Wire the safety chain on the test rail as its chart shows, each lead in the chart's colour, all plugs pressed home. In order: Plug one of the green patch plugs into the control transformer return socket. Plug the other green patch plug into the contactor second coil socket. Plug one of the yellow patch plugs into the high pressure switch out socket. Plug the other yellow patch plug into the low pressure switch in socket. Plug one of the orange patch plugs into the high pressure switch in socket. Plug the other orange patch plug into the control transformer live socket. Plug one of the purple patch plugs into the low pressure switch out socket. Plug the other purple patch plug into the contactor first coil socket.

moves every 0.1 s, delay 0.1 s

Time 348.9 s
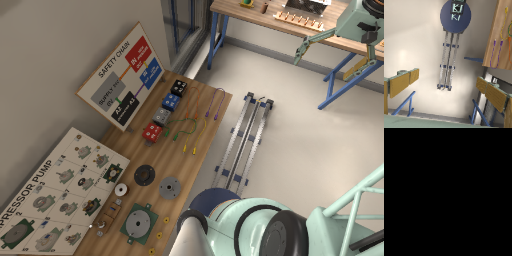C566 R625631367500600500409500541176e592455300

hold
B496500504
B487500514
B475500528
B462501542
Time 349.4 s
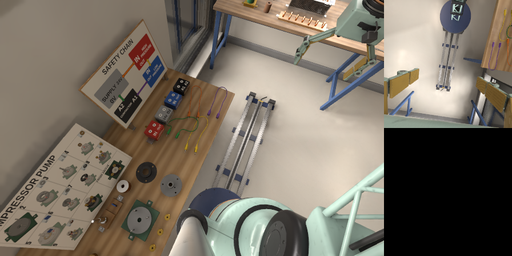C566 R625631367499600500409500541176e591455300

B451503554
B443505562
B439508567
B438511569
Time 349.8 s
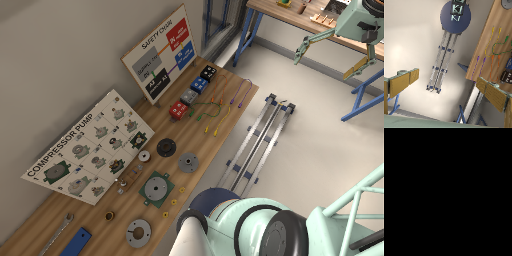C566 R625631367500600499409500541176e596455302

B440513568
B446516563
B453517555
B463514544
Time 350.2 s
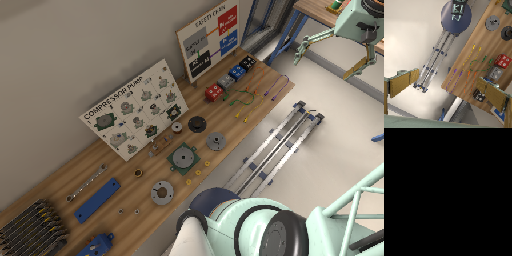C566 R625631367501600500409501541176e592455300

B474511531
B487507517
hold
hold
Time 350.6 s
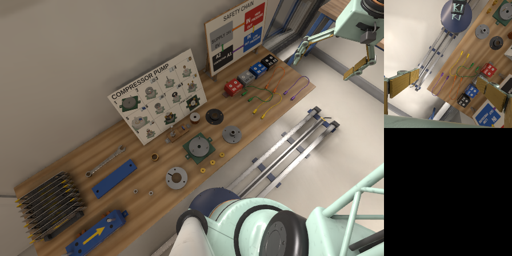C566 R625631367502600500409501541176e592455300

hold
hold
hold
hold
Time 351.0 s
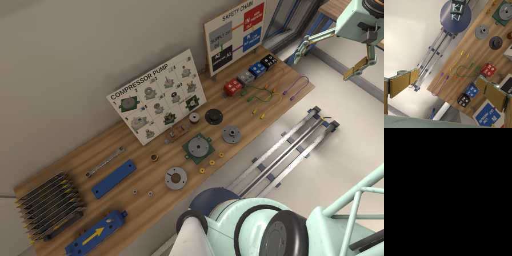C566 R625631367500600500409500541176e591455300

hold
R488506504499500501460
R475512508498501502460
R464519513496506504460
R460523514495511505460
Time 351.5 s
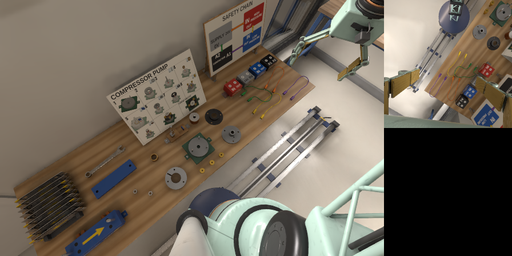C566 R620633369499600499409499542167e590457303

R459525516495513506467
R458527515495514507500
R461527514495515508500
R464528513495516508500
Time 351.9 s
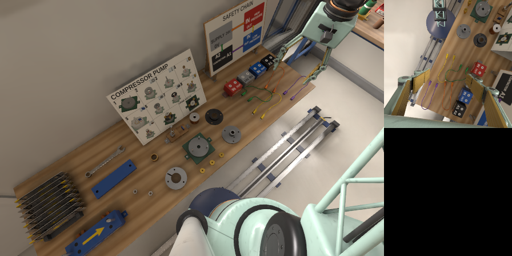C566 R603643375491599491418498558120e587465316

R468529512494515508500
R473529510494515509500
R481528508494515509500
R487526506495514508500
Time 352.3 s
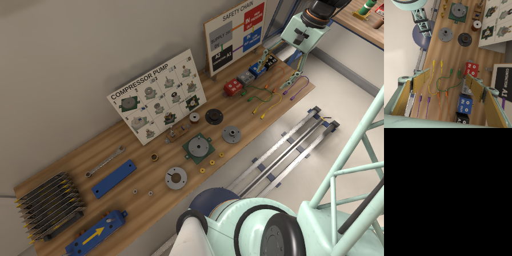C566 R588657380477596484436497576120e588479333

R493522504496510506500
R498517502497506504500
R501511500
R501507500
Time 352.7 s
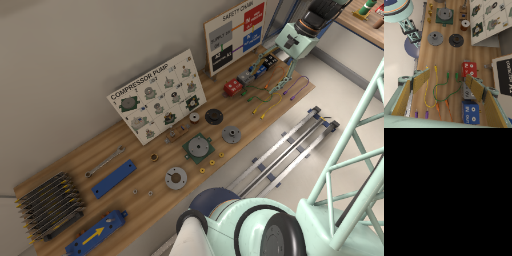C566 R585666382469593481446499584120e592487339

R500504500
R500503500
hold
hold
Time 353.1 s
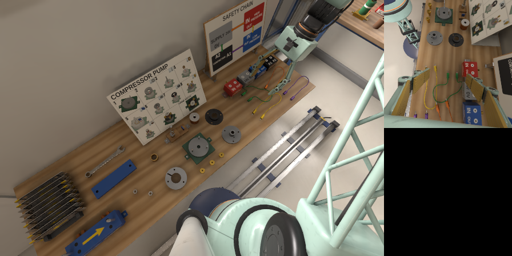C566 R585667382468593481446498584120e592488339

hold
hold
R496506503503501504460
R493513506507502507460
R492517506511504509460
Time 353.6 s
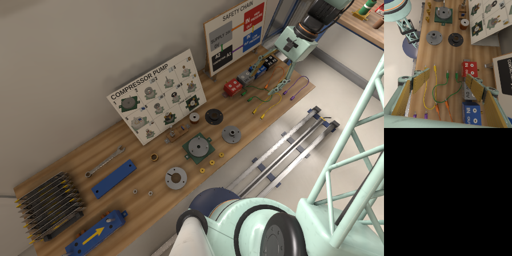C566 R584669383465592484447494584117e595489340

R492516506514505509460
R493515505515506507460
R493516505515505504460
R493516504513504500465
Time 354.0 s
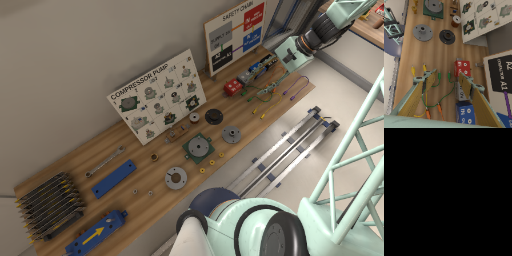C566 R581675385456590501453476585069e600491340

R494515504512503497500
R494514504511501495500
R494513503509500492500
R495513503507499490500
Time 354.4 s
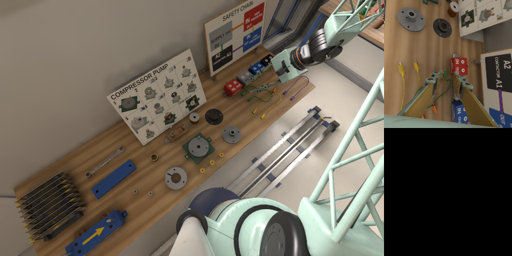C566 R578682387459589518455463581034e601493341

R495513502506497488500
R495512502504496488500
R496511501503496488500
R497511501501496490500
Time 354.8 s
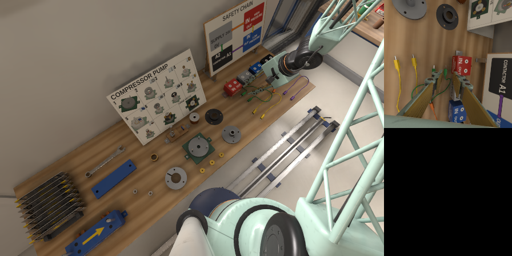C566 R576688388473593525445464575034e591494345

R498510500499497493500
R499509501
R500507501
R500505501
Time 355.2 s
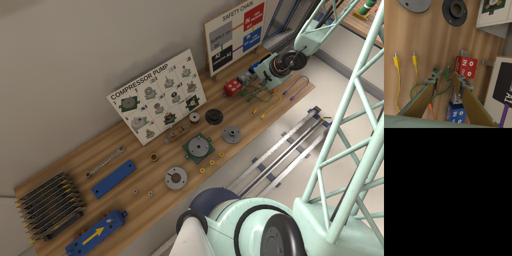C566 R575692388480595524439469573034e587496348

hold
R500501500
hold
hold
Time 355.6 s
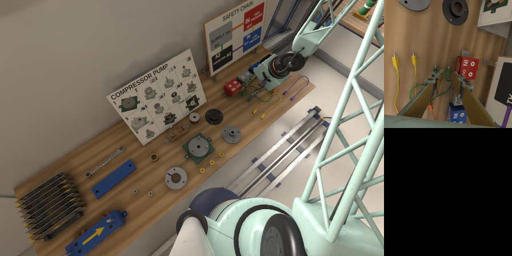C566 R575693388480595524440469573034e587496348

hold
R499503501500500499486
R499506502
R499508502500500500500
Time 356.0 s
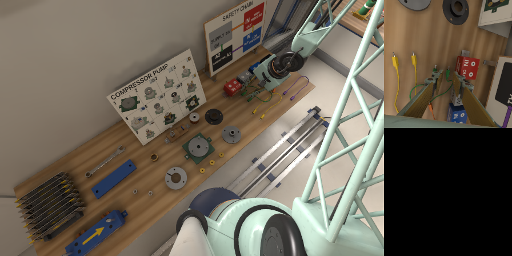C566 R575694388481595524439469573033e587497349

R500507501
R499507501
R498506502
R499505501
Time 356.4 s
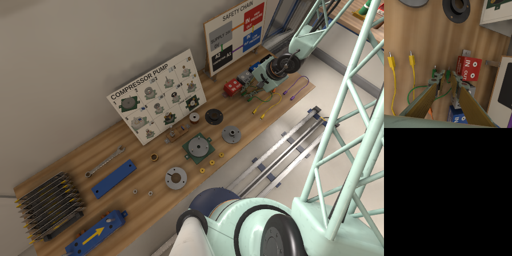C566 R575697389480595524439469573020e587500350

R500505501
R500505501
R499504501
hold
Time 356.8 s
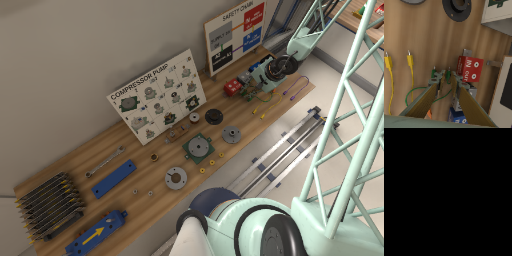C566 R574699389480595524439469573020e587502352

R500501500
R500502501
hold
hold
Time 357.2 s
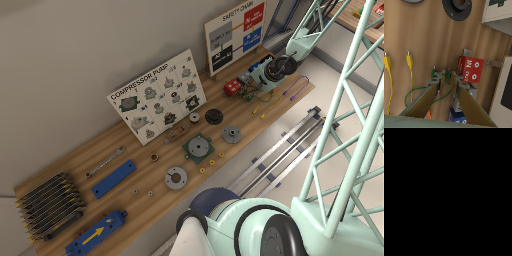C566 R574700389480595524439469573020e587503353

hold
R500500500500500500480
hold
hold
hold
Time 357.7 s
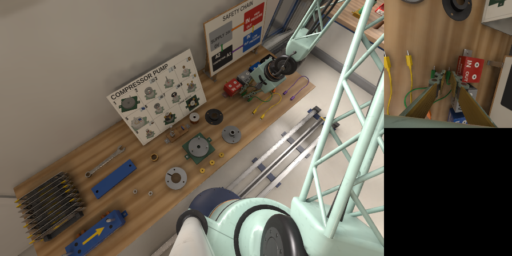C566 R574700390480595524439469573009e587502352

hold
hold
hold
hold
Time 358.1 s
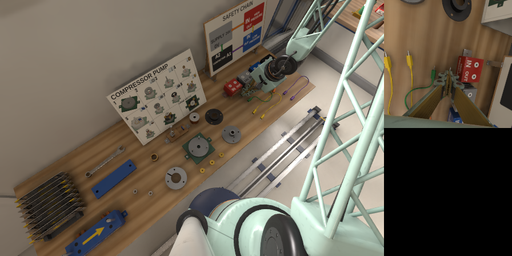C566 R574699389480595524439469573000e587502353

R501501490
R502500481
R502501481
R502502488500500500526
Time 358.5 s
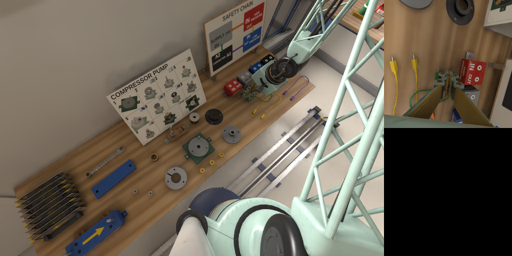C566 R575699384480595524440469573000e588502352

R501502494
hold
hold
hold
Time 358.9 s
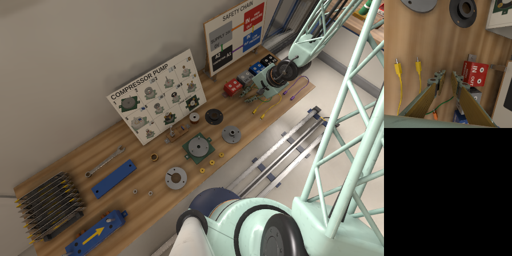C566 R575700382480595524440469573025e589502351

hold
R499501500
R498500500498499502500
R499499500496499503500
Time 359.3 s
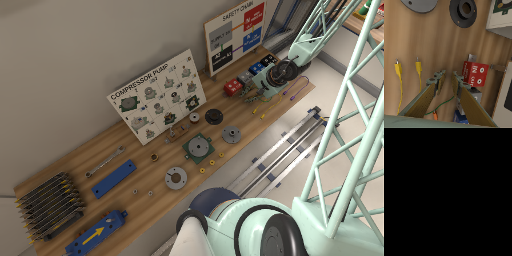C566 R575700382480595523439469573025e589502351

R500498500495499504500
R500498500494499504500
R500498500494499504500
R501499500494499503500
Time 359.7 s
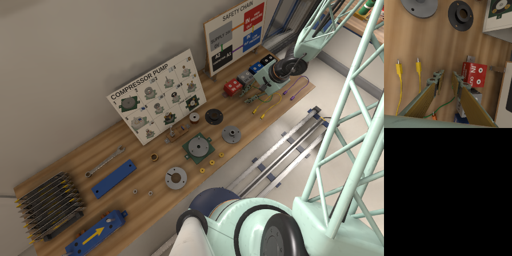C566 R575699382474595515440472575026e591502351

R501498500495499503500
R500498500495499504500
R499498500494499505500
R500499500492498505500
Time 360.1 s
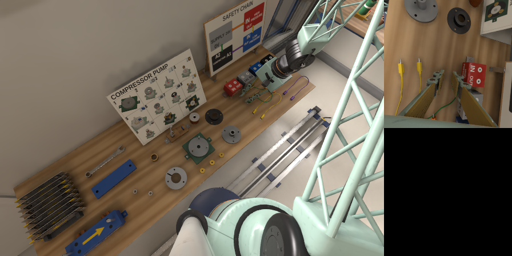C566 R575698382469595507440475576026e593503351

R500498500490498506500
R501498500488498507500
R501497500487498508500
R501497500487498509500
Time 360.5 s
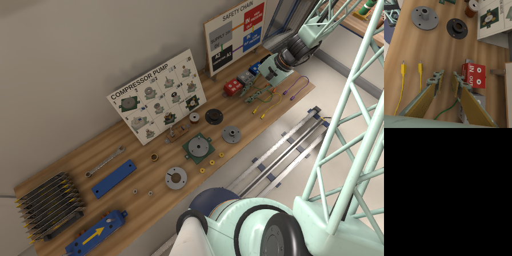C566 R575697383460591491440482578026e596508353

R501498500487498509508
R501498501487498509500
R499498501486497509500
R499498502486497510500
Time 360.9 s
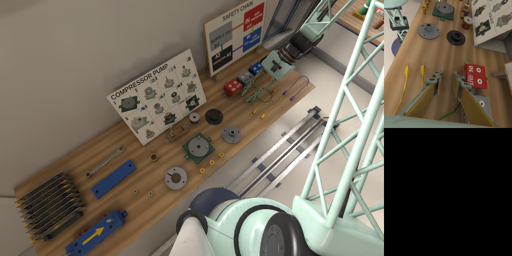C566 R576695383451582472439490579034e600519358

R500498502486498510500
R500499502487498510500
R500499502487498510500
R500498505489499508500
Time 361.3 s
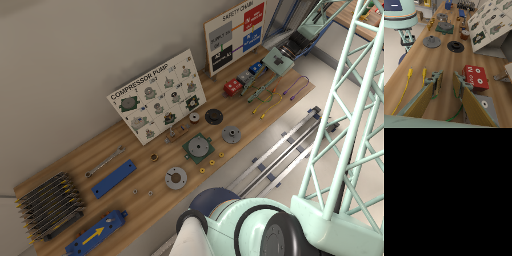C566 R576694383443568455437498578034e604535364

R503498508493499506500
R503497508497500504500
R502500506
R501500504
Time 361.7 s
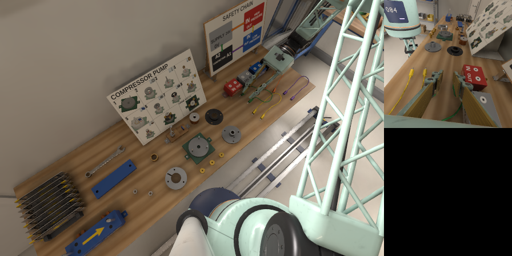C566 R578694386440562450436500577034e606543367

R500500502500500501500
hold
R500500500500500500500
R500500500500500500540
